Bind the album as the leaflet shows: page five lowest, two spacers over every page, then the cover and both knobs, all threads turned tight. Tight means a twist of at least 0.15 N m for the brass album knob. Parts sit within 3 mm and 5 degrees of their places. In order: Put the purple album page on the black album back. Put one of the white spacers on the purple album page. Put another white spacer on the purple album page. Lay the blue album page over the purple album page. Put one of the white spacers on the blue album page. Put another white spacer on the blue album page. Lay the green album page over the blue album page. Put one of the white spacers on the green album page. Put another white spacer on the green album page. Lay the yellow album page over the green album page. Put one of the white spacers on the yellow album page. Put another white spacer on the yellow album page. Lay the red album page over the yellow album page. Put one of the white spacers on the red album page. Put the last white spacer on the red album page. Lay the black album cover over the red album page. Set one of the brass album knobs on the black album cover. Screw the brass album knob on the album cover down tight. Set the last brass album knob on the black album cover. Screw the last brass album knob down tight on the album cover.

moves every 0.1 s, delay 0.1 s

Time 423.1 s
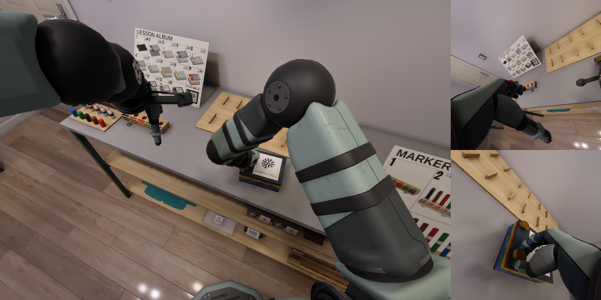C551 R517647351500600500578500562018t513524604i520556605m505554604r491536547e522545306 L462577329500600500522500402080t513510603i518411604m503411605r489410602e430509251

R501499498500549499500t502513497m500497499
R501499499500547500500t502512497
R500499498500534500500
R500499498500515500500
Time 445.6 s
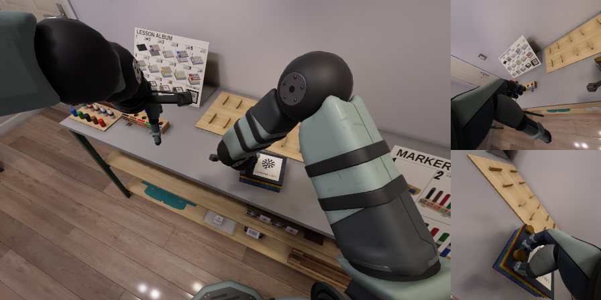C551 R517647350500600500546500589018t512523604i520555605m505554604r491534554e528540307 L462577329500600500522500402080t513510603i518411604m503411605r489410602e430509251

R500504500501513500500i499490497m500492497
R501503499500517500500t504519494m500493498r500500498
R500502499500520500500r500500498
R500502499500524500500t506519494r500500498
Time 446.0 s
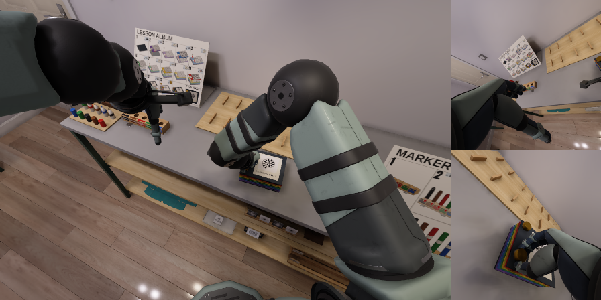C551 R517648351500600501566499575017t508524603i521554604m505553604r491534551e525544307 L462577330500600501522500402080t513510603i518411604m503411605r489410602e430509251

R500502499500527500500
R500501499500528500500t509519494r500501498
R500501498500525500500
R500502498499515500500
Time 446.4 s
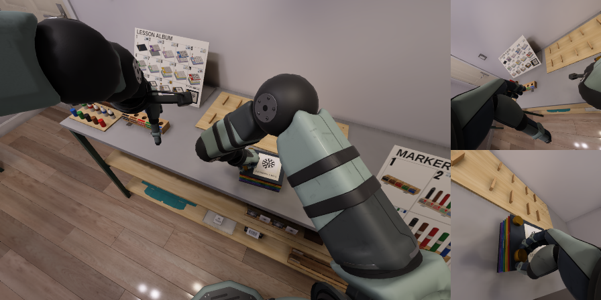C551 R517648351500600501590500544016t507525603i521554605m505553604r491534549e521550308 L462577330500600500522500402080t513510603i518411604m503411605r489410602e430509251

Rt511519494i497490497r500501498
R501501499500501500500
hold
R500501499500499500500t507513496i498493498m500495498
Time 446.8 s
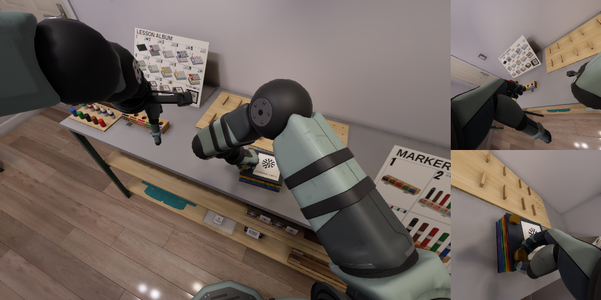C551 R517648350500600500592500540017t508525604i520555605m505553604r491535547e520551308 L462577329500600500522500402080t513510603i518411604m503411605r489410602e430509251

R500499499500496500500t501503500i500498500m500499500r500500501
R501498499500489500500t499500500i501500500m500501500
R501499499500474501500t500499500
R501499500499461501500i500501500m500501500
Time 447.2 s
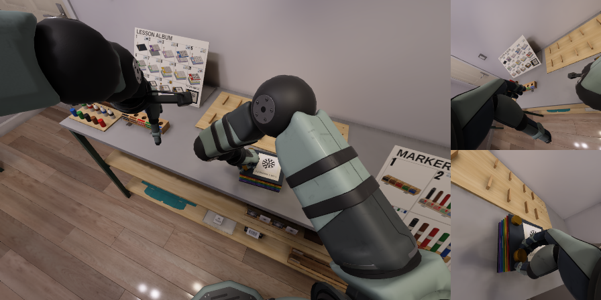C551 R517648350500600500581500559020t508523604i521556605m505555605r491535548e522547307 L462577329500600500522500402080t513510603i518411604m503411605r489410602e430509250

R501499500500456501500t500500499m500501500
R501499499500461501500t500498500i500503500m500503500
R501499499500479500500
R500499500501494500500t500498500
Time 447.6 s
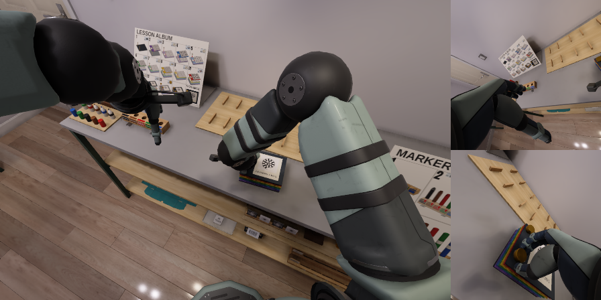C551 R517647351500600500540500592025t508521604i521559605m505557605r491535548e529540307 L462577329500600500522500402080t513510603i518411604m503411605r489410602e429509251

Rt502498500i499501500m500502500r500499503
Rt503498500r500499505
R501499498t504499500
Rt503500501m500501501r500499505
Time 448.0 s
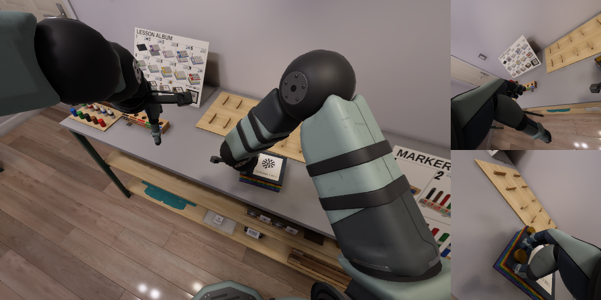C551 R517647351500600501539499592027t511519604i520559605m505559605r491534552e529540306 L462577329500600500522500402080t513510603i518411604m503411605r489410602e430509251

Rt502504501i499496500m500497501
R501499500m500496500
R501499500499501500500t501505500i500496500m500495500
Rt500501500m500498500
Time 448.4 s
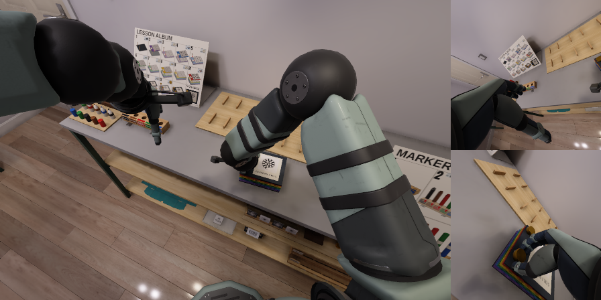C551 R517647351500600500540500591022t512521605i520556605m505555605r491533555e530540306 L462577329500600500522500402080t513510603i518411604m503411605r489410602e430509251

Rt501510498i500497499m500497499r500500499
R501500500501501500500t502517495i499493498m500494497r500500497
R501501500501505500500t503522492i498491497m500492496
R501503499500510500500i498490497r500500498
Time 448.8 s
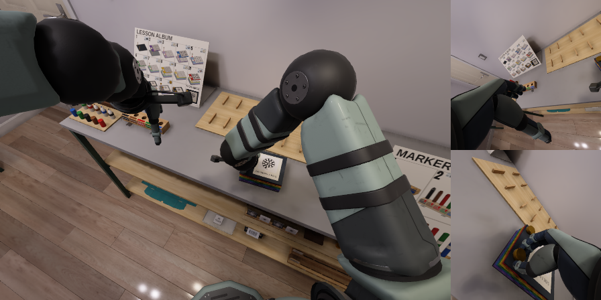C551 R517647351500600500543500590017t512524604i520556605m505552604r491534553e529540307 L462577329500600500522500402080t513510603i518411604m503411605r489410602e430509251

R500504499500514500500t503520493i498488497m500493498r500500498
R500503499500518500500r500500498
R500502499500522500500t506520494r500500498
R500502499500526500500r500500498
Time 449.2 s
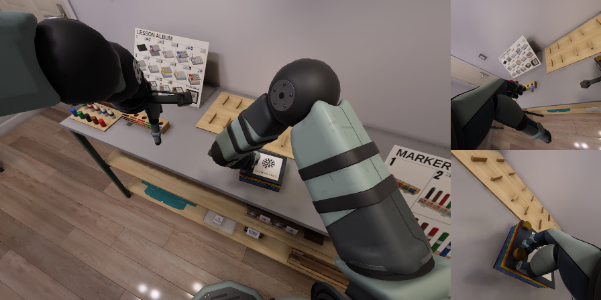C551 R517648351500600501566499575014t509526604i520555605m505550604r491534551e525544307 L462577330500600501522500402080t513510603i518411604m503411605r489410602e430509251

R499502499499528500500
R499502499499528500500t509517494i498491497m500497498r500501498
R499502499500520500500t511514495m500498499
R500502499500509500500t512513496i498492498
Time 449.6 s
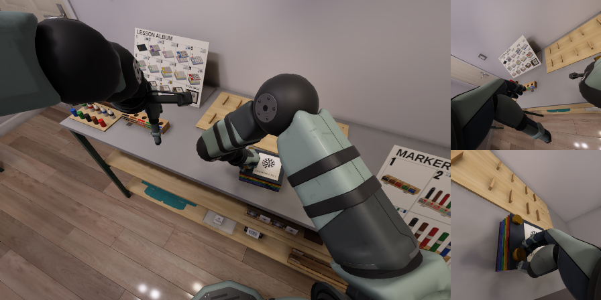C551 R517648351500600501589500546013t507527603i520555605m505550604r491534548e521549308 L462577330500600500522500402080t513510603i518411604m503411605r489410602e430509251

Rr500501499
Rt512516495i498489497m500496499
Rt511515496i498490497m500497499r500501499
R500501500t504507499i499495499m500499500
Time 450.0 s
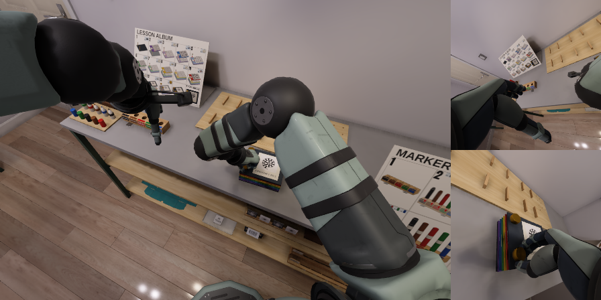C551 R517648351500600501589499545014t509526604i521555605m505550604r491535547e520550308 L462577330500600501522500402080t513510603i518411604m503411605r489410602e430509251

R500499500t499500500i499500500m500501500r500499501
Rt499500500i500501500m500501500r500499501
Rt500499500m500502500
Ri500501500
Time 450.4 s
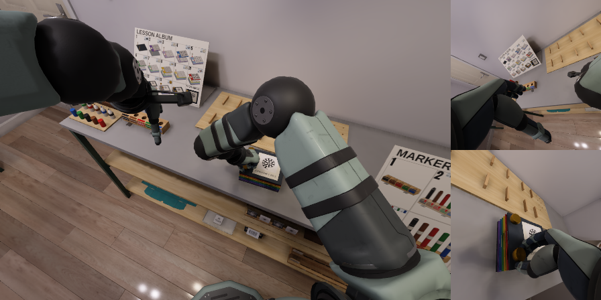C551 R517648351500600500590500545018t507524604i521557605m505552604r491535548e521549308 L462577329500600500522500402080t513510603i518411604m503411605r489410602e430509251

Rt501498500i500502500m500503500
Rt502494500i500506500m500507500r500500501
Rt504491500i500506500m500508501r500499504
Rt504494500m500507501r500499505
Rt503499500i499500500m500502501r500499505
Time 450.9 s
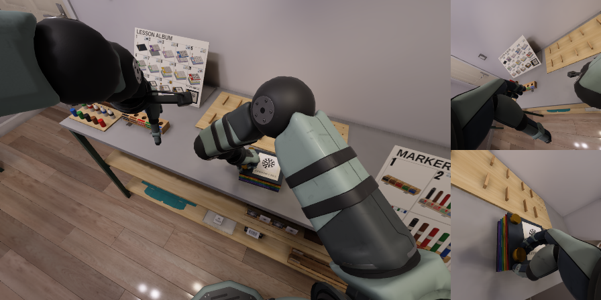C551 R517648351500600500590500544032t511517604i520563605m505560605r492534552e521549308 L462577329500600500522500402080t513510603i518411604m503411605r489410602e430509251

R501495499t502498501i499503500m500504501r500500503
R501489499t501495500i500506500m500506500r500500502
R500483498t500491500i500509500m500509500
R500479496t500490500i500510500m500511500
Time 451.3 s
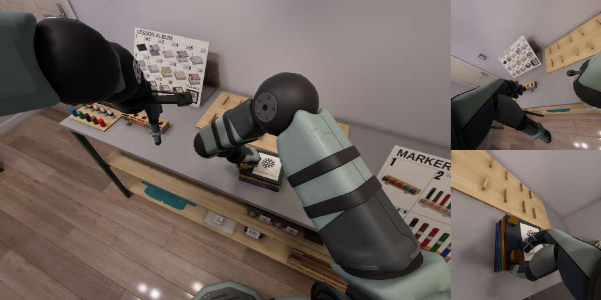C551 R517644350500600500590500544043t512512604i520569605m505567605r492533555e521546306 L462577329500600500522500402080t513510603i518411604m503411605r489410602e430509250

R500473490t500489500i500510500m500511500
R499469483t500491500i500508500m500509500
R497467475i500504500e508474487
R496466469e509473485
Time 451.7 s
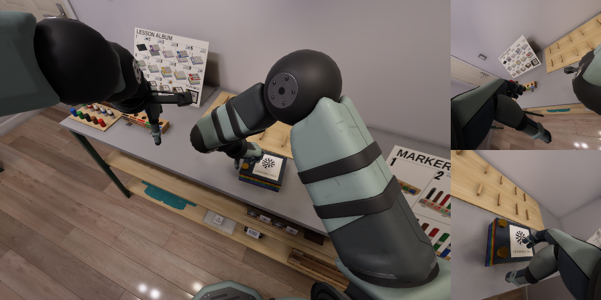C551 R516631343500600501590500545065t512501604i520579606m505578605r492533555e525535301 L462577329500600500522500402080t513510603i518411604m503411605r489410602e430509251

R497468469m500501500
R497471471
R498476476
R499481481e498483480
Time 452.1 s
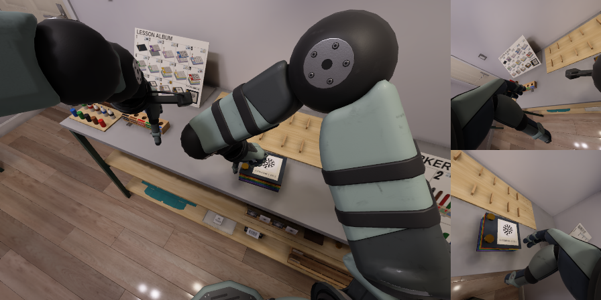C551 R515618331500600501589500545067t512500604i520579606m505579605r492533555e528525294 L462577329500600500522500402080t513510603i518411604m503411605r489410602e430509251

R499488489e495488484
R500495495
hold
hold
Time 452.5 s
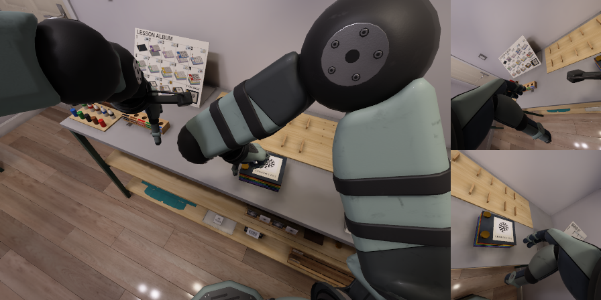C551 R515615328500600501590500544067t512500604i520579606m505579605r492533555e527521290 L462577330500600500522500402080t513510603i518411604m503411605r489410602e430509251

hold
hold
hold
hold
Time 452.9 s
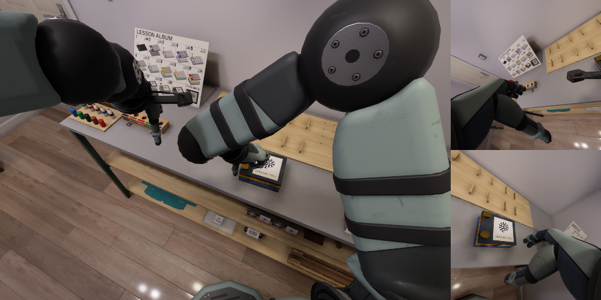C551 R515615328500600500590500544067t512500604i520579606m505579605r492533555e527521290 L462577329500600500522500402080t513510603i518411604m503411605r489410602e430509251

R500500499
hold
hold
hold
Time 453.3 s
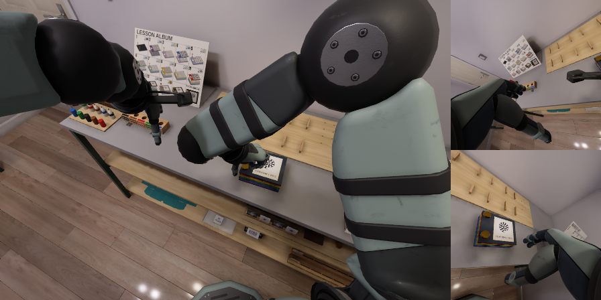C551 R515615328500600500590500544067t512500604i520579606m505579605r492533555e527521290 L462577329500600500522500402080t513510603i518411604m503411605r489410602e430509251

hold
hold
hold
hold
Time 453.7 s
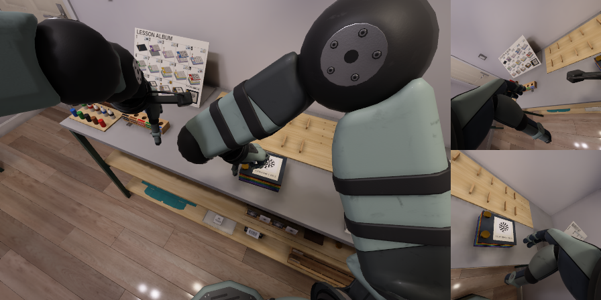C551 R515615328500600500590500544067t512500604i520579606m505579605r492533555e527521290 L462577329500600500522500402080t513510603i518411604m503411605r489410602e430509251

done
